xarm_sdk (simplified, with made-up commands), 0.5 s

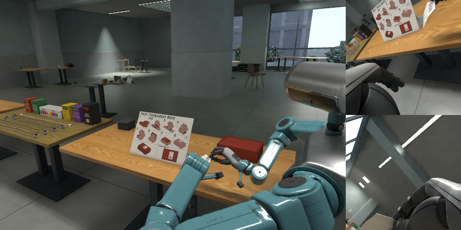R 573 -117 935, 93 13 -35, 35 5 94, 0, tips 15 43 124, 22 51 124, 5 50 125. L 460 192 917, 0 0 -100, -94 34 0, 96, tips 15 9 124, 21 -102 126, 4 -103 125. Base. Camera -22 684 1451, 70 -65 -29, -68 -73 -3
right.set_servo_cartesian([573.4, -116.8, 935.5, 110.5, 0.2, 98.0])
right.set_gripper_position(0)
right.move_thumb(15.1, 42.6, 123.7)
right.move_index(21.5, 50.9, 124.3)
right.move_middle(4.9, 50.2, 124.7)
left.set_servo_cartesian([460.4, 191.6, 916.9, 179.7, 0.1, -110.1])
left.set_gripper_position(850)
left.move_thumb(15.1, 9.5, 123.8)
left.move_index(21.2, -101.7, 125.6)
left.move_middle(3.8, -103.4, 125.4)
base.move(0.0, 0.0, 0.0)

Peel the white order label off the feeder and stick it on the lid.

right.set_servo_cartesian([574.2, -116.9, 935.1, 110.6, 0.2, 98.0])
right.move_thumb(15.8, 55.6, 118.7)
right.move_index(20.4, 41.1, 120.3)
right.move_middle(4.6, 44.1, 121.4)
left.set_servo_cartesian([461.0, 191.7, 916.5, 179.7, 0.1, -110.2])
left.move_thumb(15.2, 9.5, 124.3)
left.move_index(21.2, -103.1, 125.6)
left.move_middle(4.2, -103.2, 126.1)
base.move(-14.4, -12.7, 0.4)
